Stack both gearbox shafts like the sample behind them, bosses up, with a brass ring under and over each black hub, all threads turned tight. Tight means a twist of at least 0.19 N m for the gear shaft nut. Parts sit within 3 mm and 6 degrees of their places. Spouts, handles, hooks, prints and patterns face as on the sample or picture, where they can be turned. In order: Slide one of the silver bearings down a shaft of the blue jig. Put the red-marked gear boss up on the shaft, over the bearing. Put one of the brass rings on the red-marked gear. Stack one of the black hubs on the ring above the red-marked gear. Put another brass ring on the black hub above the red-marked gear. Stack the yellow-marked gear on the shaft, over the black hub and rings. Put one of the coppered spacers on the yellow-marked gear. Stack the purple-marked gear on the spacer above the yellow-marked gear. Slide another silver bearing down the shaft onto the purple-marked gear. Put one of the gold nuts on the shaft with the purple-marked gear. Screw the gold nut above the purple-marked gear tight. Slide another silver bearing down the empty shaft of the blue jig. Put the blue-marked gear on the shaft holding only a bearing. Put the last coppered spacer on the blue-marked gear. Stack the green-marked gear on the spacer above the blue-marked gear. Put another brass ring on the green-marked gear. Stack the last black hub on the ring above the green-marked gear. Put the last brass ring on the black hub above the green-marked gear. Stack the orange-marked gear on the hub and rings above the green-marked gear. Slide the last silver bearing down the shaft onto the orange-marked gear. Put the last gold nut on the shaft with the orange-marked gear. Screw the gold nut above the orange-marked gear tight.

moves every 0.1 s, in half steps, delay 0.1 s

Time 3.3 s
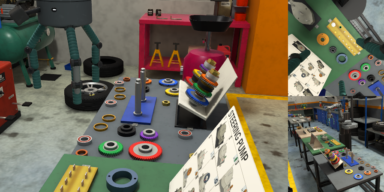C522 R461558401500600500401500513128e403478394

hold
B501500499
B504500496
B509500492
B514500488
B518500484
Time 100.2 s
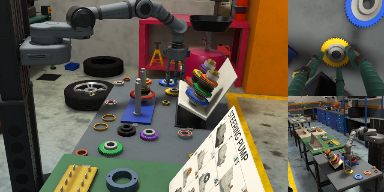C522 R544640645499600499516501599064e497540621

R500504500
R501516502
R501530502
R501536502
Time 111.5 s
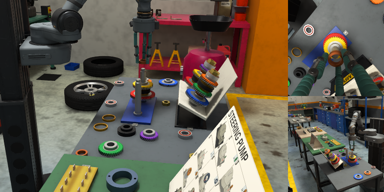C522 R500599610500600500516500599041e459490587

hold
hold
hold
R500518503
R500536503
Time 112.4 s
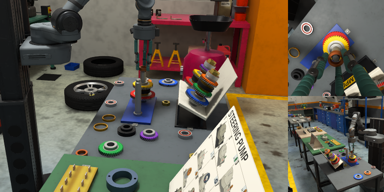C522 R501609609499600499516501599041e463494588

R501562502
R501542502502500499512
R500518500
R500504500
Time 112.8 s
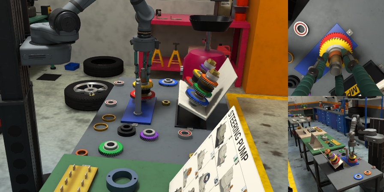C522 R501621609499600500516501599041e468502591

hold
hold
R500500500
hold
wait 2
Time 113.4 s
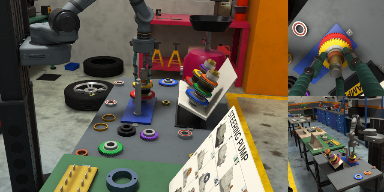C522 R501622609500600500516500599053e469502591

R500490500500500500511
R500474497
R499452493
R500432487
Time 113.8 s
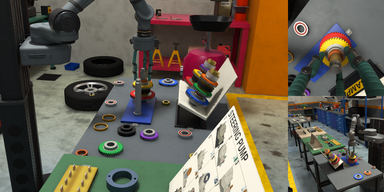C522 R501617608500600500516500599064e466499589

R502418477
R503418466
R505434448
R507456431
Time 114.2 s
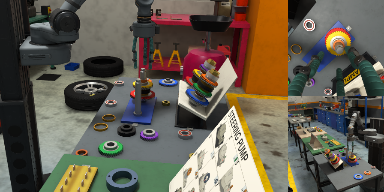C522 R501602603501600500516500599064e460492584

R508478411
R509492397
R508500390
R508502393
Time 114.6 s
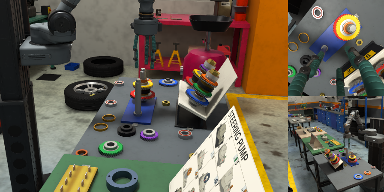C522 R503597583500600500516500599064e456489573

R508508396
R509516400
R508532408
R508550417
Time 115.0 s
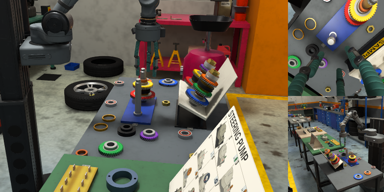C522 R505600561500600501516499599064e457490562

R506566424
R507576431e530550455
R505582432
R505582432
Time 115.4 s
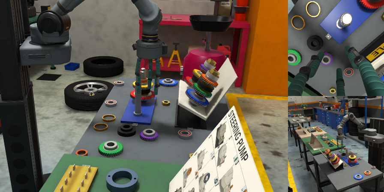C522 R506614545499600501516500599064e463499552

R506582434499500498500
R509580437
R507574441
R504564449
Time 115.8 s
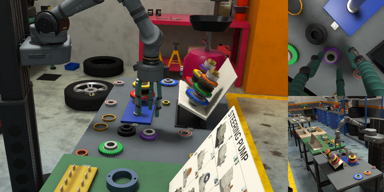C522 R507632531499600501516500599064e470512542

R504544465
R503526479
R501512492
hold
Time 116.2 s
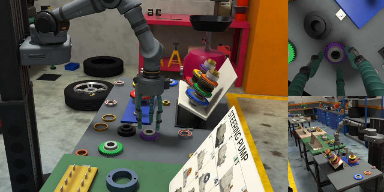C522 R508641525499600500516500599064e473520536

hold
R501516502
R503532500
R500536500
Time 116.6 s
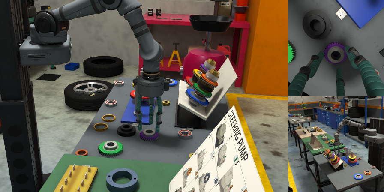C522 R508643525500600500516500599064e473521536

R500526500500500500476
R500514500
R500506500
hold
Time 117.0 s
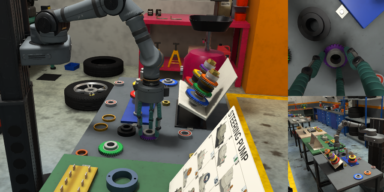C522 R508648524500600500516500599055e475526535

hold
hold
R500498500
R500490503
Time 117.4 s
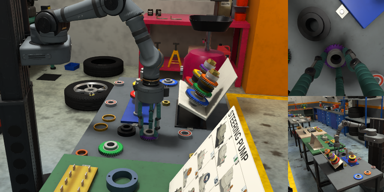C522 R508648524500600500516500599049e475526535

R501478507
R500454518
R498434531
R495416544
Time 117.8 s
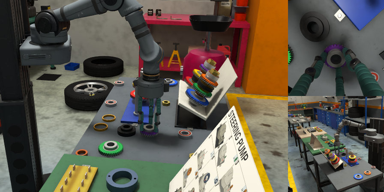C522 R508640528500600500516500599049e473519538

R494410555
R494410561e466438543
R494412561
R494410558
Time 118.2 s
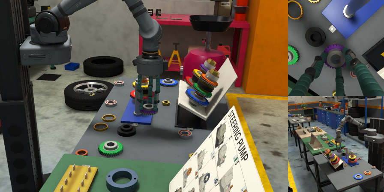C522 R507623539500600500516501599049e468508545

R496410559
R497414564
R495420568
R493434575
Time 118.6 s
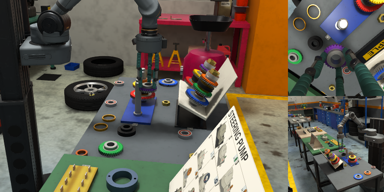C522 R506605551500600500516500599049e460496554

R492450583
R493472593
R494488600
R491496606
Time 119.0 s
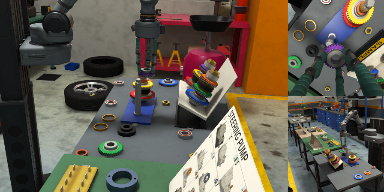C522 R504596570500600500516500599049e455489564

R492496607
R491496606
R492496604
R492498594
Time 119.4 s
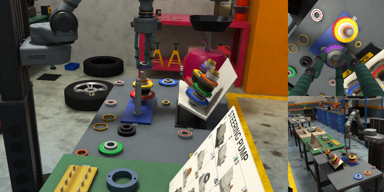C522 R502596592500600499516501599049e456488576

R493498580e506508540
R496496556e501508526
R496496532
R498496513
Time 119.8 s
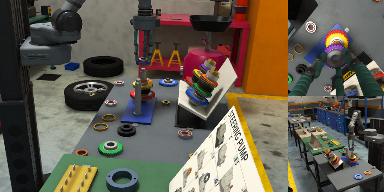C522 R501596608500600499516501599049e458489585

hold
R500498500
hold
R500500500
R500512500
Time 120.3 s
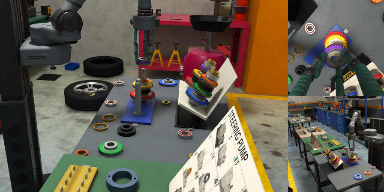C522 R501596609500600500516500599049e458490586

R499528498
R499540498
R500544500
R500550500
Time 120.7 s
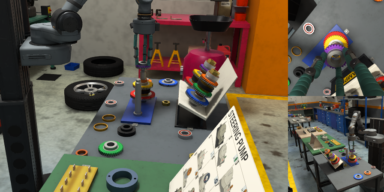C522 R501602609500600500516500599049e460492587

R499556498
R500546500
R500532500502500499512
R500514500
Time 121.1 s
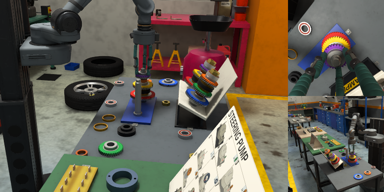C522 R501614609500600500516500599049e466498589

R500504500
hold
hold
hold
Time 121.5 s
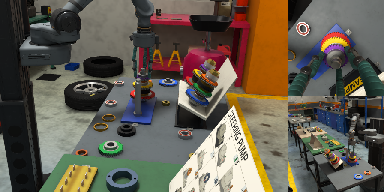C522 R501615609500600500516500599061e466498589

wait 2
R498492501500500500509
R497478503
R494458511
R488444523
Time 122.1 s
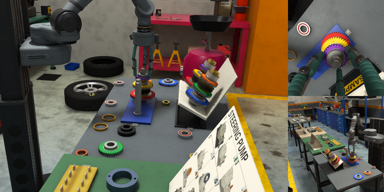C522 R500613609500600500516500599069e465497589

R478444542
R469454559
R464480571
R462508578498500501500
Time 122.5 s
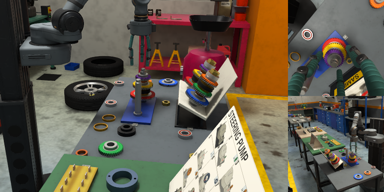C522 R496602617500600500516500599070e458491591

R462534578
R462550575
R460558574e504536560
R462558572
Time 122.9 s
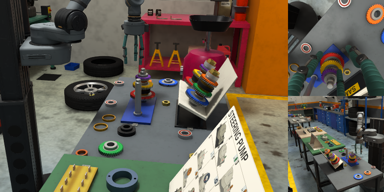C522 R488608633500600499516501599070e458493603

R462560572
R463562574
R463562574
R464560571
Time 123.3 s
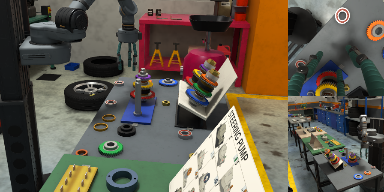C522 R480621649500600499516501599070e458502618

R462558572
R464558571
R467554566
R472548556
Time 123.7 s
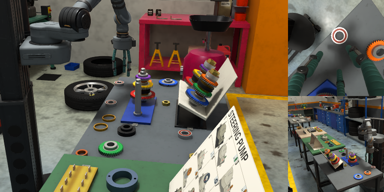C522 R472634664500600499516501599070e457512633

R481532540
R488520523
R495508510
hold
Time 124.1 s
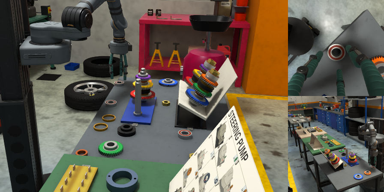C522 R467642673500600499516501599070e455519642

hold
R500500500
R501502502
R501514502
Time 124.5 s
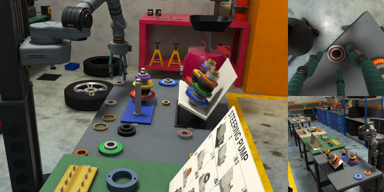C522 R467642674500600500516500599070e455520642

R501526502
R500532503
R500532503
R500526500
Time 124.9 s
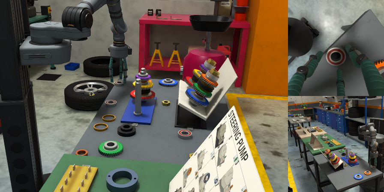C522 R467647674500600499516501599070e456523644

R500520500502500499476
R500512500
R500506500500500500500
hold
